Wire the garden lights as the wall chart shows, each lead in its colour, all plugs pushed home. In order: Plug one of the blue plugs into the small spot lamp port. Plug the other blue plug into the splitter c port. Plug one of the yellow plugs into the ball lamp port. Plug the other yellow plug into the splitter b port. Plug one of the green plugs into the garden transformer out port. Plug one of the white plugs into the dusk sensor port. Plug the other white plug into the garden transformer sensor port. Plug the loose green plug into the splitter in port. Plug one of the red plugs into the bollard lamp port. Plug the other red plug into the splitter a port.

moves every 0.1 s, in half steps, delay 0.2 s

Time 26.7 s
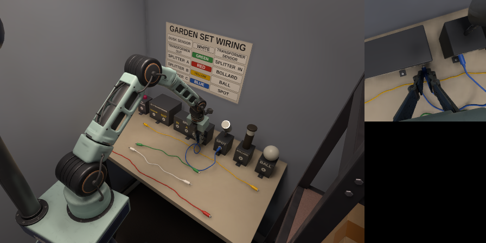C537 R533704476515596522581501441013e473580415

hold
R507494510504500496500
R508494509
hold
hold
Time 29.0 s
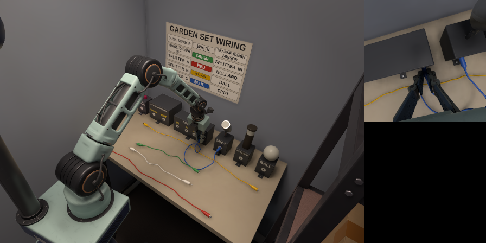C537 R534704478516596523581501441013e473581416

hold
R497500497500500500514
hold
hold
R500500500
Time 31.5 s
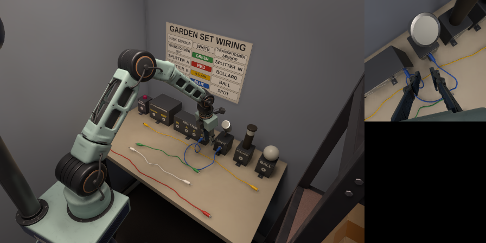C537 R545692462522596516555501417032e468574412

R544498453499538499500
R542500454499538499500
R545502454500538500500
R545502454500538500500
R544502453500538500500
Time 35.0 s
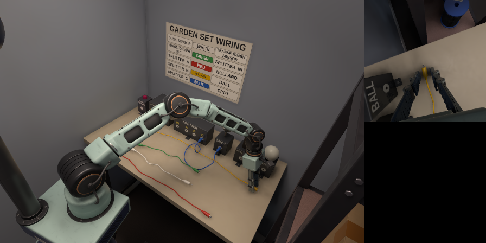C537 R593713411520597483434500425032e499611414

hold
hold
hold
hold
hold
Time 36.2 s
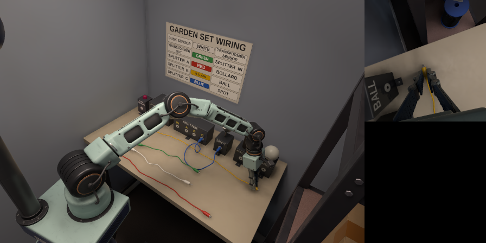C537 R593712411520597483435500424013e499610413

R500488500500470500500
R501488501500464500500
R501488501500462500500e498476489
R501488501500464500500e501478486
R503488503500464500500
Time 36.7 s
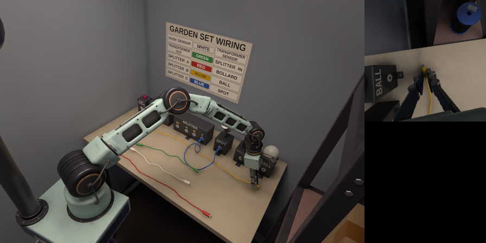C537 R594708412524597489455501411013e498603411

R505488503500464500500
R504490504500464500500
R505490506500464500500
R505490509500464500500
R507492507500464500500
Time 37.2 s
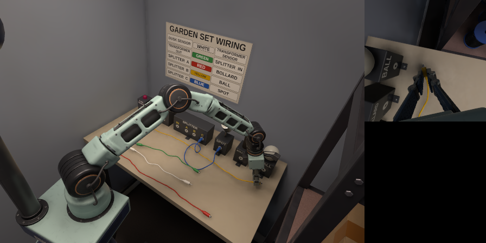C537 R594705412526596497489500401013e498597405

R507494507500464500500
R508496509501464501500
R508496509501464501500
R507498507500462500500
R507498510501464499500
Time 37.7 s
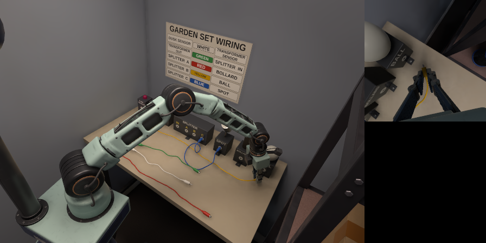C537 R596703415525597506523500403013e501595398

R507500510501464499500
R508500509500464500500
R508500509500464500500
R505502509500464500500
R507502510501464499500
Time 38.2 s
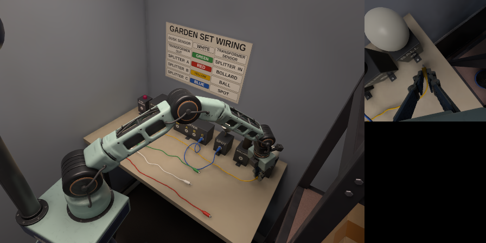C537 R598703418522596515556501417013e506596391

R508502509501468499500
R508502509500476500500
R507502510500482500500
R507502507
R507502505500498500500
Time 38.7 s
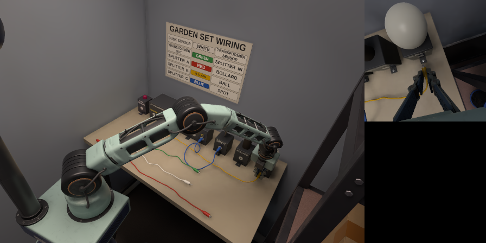C537 R600703420517596522578501438013e510601386

R505500506
hold
hold
hold
R504500502
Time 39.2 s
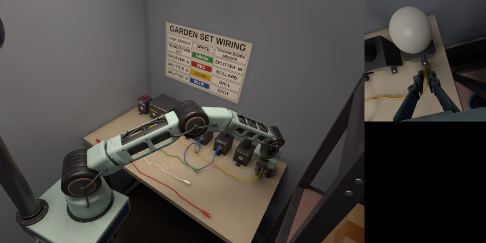C537 R601704422516596522581501441013e511603386

R508502503
R510502505
R510500508
R508500509
R508500509
R507500507
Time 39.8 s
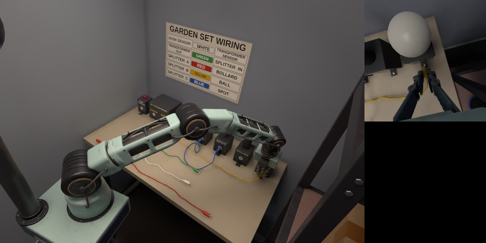C537 R603704423516596522581501441013e512606387

R505498509
R505500509
R507498510501498499500
R508496515503498497500
R508496517504500496500
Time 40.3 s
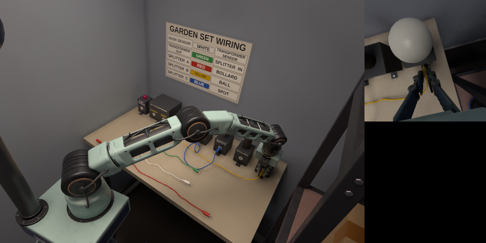C537 R605704425515596522581501441013e513610388

R508494517
hold
hold
R508494517504498496500
R511494525506498495500
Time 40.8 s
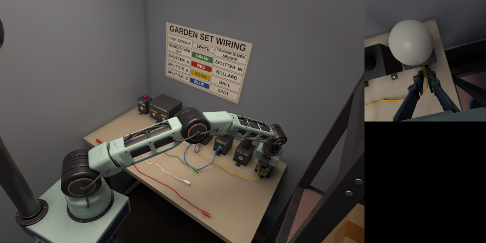C537 R605704426515596522581501441013e513611388

R513492529
R513492529507500493500
R515492535
R519492539510498493500
R519492539
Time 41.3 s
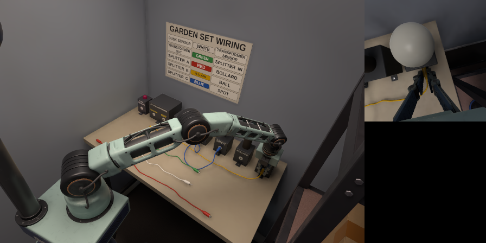C537 R606704427516596523581500441013e514612388

R512494532
hold
hold
R509496525504498496500
R505496514501500499500
R503498506499500501500
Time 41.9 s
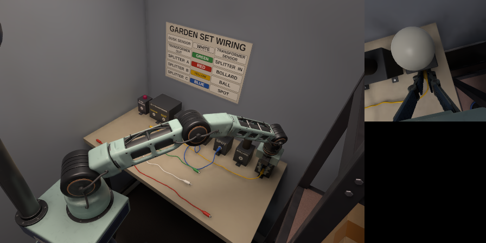C537 R607704428517596524581501441013e514613388

R499500499497500503500
R497500497
hold
hold
R497500497499500501514
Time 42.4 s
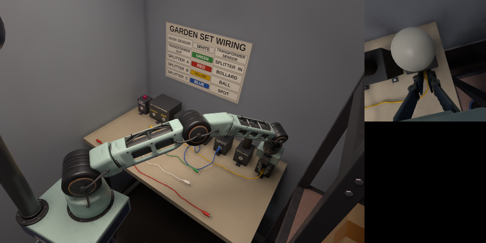C537 R607704428516596522581501441013e514614389

hold
hold
hold
hold
hold
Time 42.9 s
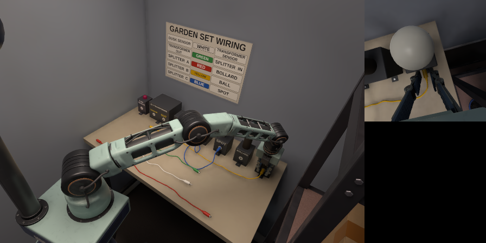C537 R607704427515596522581501441027e514614389

R499492499
R493482495500498500505
R479468497
R463458506500496500500
R439460525500492500500
R421468541500490500500
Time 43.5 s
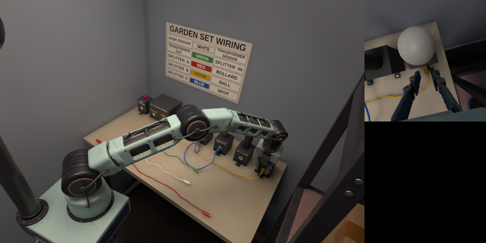C537 R603699427515596522581501442032e513608388

R412478552500486500500
R411484556499480501500
R409488557500474503500e456454520
R411490556500470503500
R411492556499468501500
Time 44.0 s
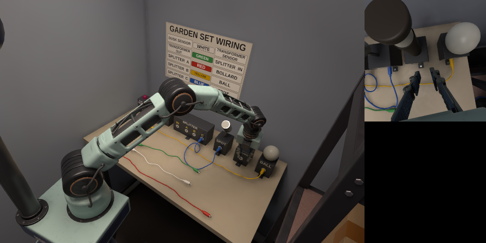C537 R581692439512596524589500454032e500588392

R411496556500466500500
R409498557501464501500
R411500556500464503500
R409502557499462501500
R411502556500462500500
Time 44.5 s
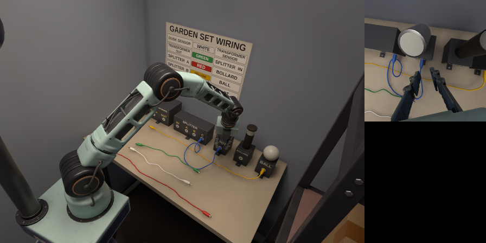C537 R556690455504596527599500484032e490578395

R411502556501464501500
R412502558500464500500
R410502559499464501500
R411502556499464501500
R411504556501462501500
